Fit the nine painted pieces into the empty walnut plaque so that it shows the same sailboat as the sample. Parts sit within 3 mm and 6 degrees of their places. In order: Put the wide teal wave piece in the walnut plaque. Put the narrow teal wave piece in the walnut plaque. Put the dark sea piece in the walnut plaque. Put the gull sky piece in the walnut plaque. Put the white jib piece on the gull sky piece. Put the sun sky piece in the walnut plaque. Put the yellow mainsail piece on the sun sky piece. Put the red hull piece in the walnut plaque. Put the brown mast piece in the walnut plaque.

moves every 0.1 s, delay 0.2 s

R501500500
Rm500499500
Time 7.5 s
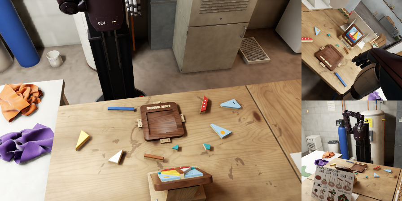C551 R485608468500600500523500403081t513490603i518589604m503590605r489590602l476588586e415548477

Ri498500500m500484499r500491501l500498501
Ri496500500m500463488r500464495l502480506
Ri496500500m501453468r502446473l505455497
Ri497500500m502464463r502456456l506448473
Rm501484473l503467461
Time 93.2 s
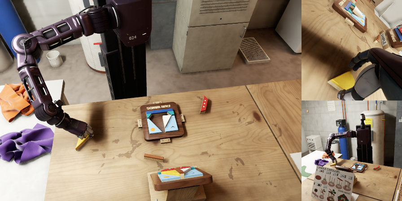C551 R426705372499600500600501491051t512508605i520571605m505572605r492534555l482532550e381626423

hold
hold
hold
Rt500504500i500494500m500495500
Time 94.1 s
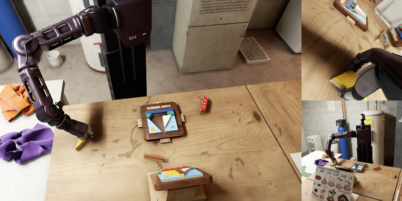C551 R426706372499600500600501491041t512512605i520564605m505566605r492534555l482532550e382626422

Rt500504500i500495500m500495500
Rt500499500i500495500m500499500
R501499501t500503499i499499500m500498499
Rt501511498i499498499m500495498r500500499l500501499
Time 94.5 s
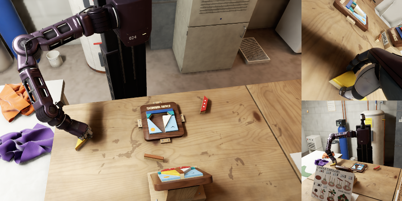C551 R426706372499600500600501491035t512514605i521559605m505562606r492534555l482532550e382626422

Rt501518497i499496499m500493498r500500497l500500498
Rt501518496i499494498m500492497
R501497500i499492498m500490497l501500498
R501492500r500500498l501500498
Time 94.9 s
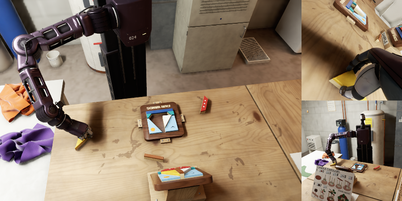C551 R426706372499600500600501491032t513516604i520559605m505562605r492534553l482533548e382626422

R503483501500499500500t501516497r500500498
R505474502r500500498l500500498
R512472504500496500500
R524478507500493500500i499494499r500500498l500500498
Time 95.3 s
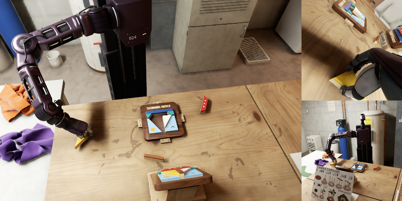C551 R426702372499600500600501492031t513516604i520558605m505562605r492534551l483533546e381626424

R539487510500489500500
R552494512500485500500
R560498514500483500500r499501498l500501499
R563499516500482500500
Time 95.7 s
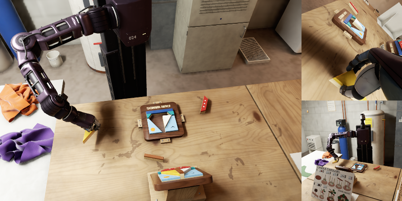C551 R438694375499600500600501503031t513516604i521558605m505562605r492534549l482533544e381625424

R563500517500481499500e533500466
R564500517500481499500
R564500517500481499500
R564499516500482500500
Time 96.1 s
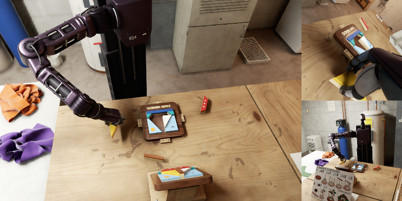C551 R463694381499600500596501529031t513516604i521558605m505562605r491535548l482534543e393621410

R562499516500482500500e554500472
R561499516500482499500e555500477
R555499514500484499500e554502482
R545500512500487499500e545505488
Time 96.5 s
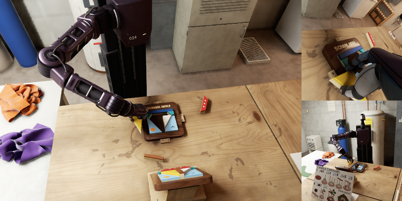C551 R489694387499600500585501553031t513516604i521558605m505562605r491535548l482534543e413621397

R531501509500491499500e530503494
R517504506499495499500e518504496
R507505503499498500500
hold
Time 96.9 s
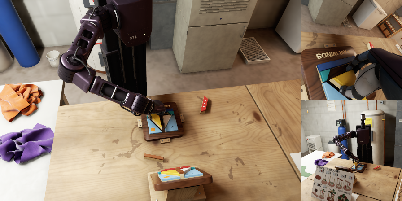C551 R506694391500600500574500567031t513516604i521558605m505562605r491535548l482534543e432622391

R500500501500500500500
hold
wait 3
Rt500516496r500501499l500501499
hold
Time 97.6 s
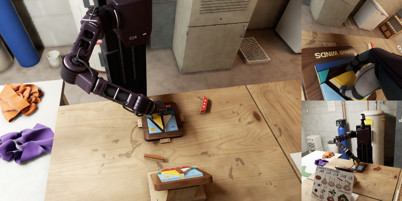C551 R506696392500600500574500568031t513516604i521558605m505562605r491535548l482534543e434623391

hold
R500501502500501500500
R500502503500502500500
R501504503
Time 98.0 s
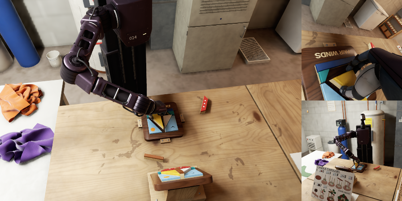C551 R506696392500600500574500568031t512516604i521558605m505562605r491535547l482535543e434623391

R501505502499501500500
R501506501
R500506501
R500505501
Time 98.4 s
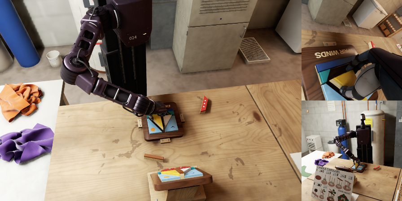C551 R506697392500600499575501566031t512516604i521558605m505562605r491536547l482535543e434624391

R500505501
R500505501
R500505500
R500505500
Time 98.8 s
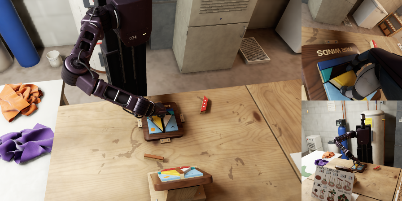C551 R506700392500600499575501566031t512516604i521558605m505562605r491536547l482535543e434626391

R500504500
R500503501
R500501501
hold
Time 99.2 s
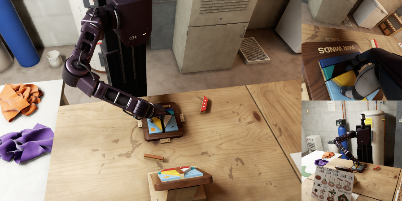C551 R506702392500600499575501566031t512516604i521558605m505562605r491536547l482535543e435627391

hold
Rt500509499i499496499m500494499
R500499501t500501500i500499500m500499500
R500498501t500498500i500502500m500502500
R500497501t500496500i500504500m500504500
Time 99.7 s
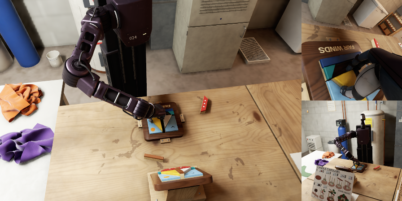C551 R506702392500600499575501566032t512516604i521558605m505563606r491536547l482535543e435627391

R500496501t500496500i500505500m500505500
R501493501
R501487502t500499500i500505500m500501500r500499502l500499502
R501482502r500499505l500499504
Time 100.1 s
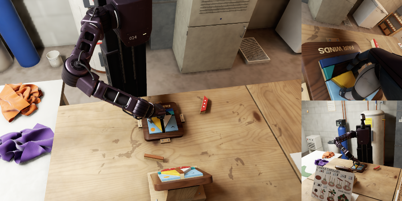C551 R506701392500600499575501566040t512512604i521562605m505567606r491536547l482535543e434627391

R500484501i499503500r500499504
R500488501
Rr500500502l501499503
hold
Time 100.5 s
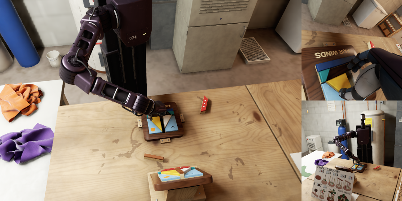C551 R506695392500600499575501566043t512511604i520567605m505567606r491534551l482534546e433623391

R501499501
Rr500500502l500500502e502497499
hold
Rr500500502
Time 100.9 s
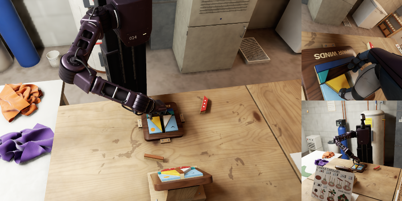C551 R506694392500600499575501566043t512511604i520567605m505567606r492534553l482533549e433623391

hold
Ri500501500m500499499
Rt500495501i498507501m500491496
Rt500487501i496514501m499478483
Rt500482500i495516500m500473468
Rt501483498i495515498m500480464
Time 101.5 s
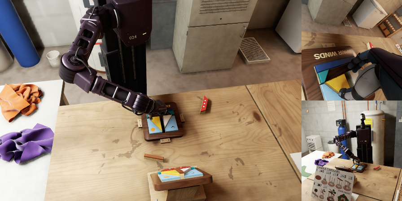C551 R506694392500600499575501566045t512509605i519571606m505562603r492534555l482533550e433622391

Rm501491475
hold
Ri499502499m500499496
Rm500500498
